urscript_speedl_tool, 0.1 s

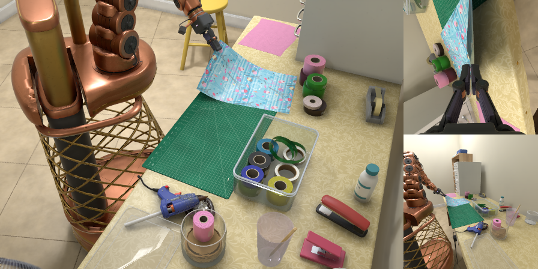R 59 920 1446, 53 64 -55, -44 77 46, 2. Camera 1770, 0 69 72, 100 0 0

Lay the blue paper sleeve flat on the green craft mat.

speedl(in_tool([0.008, -0.170, -0.029, -0.43, -0.06, 0.09]), a=5)
rq_move(254)
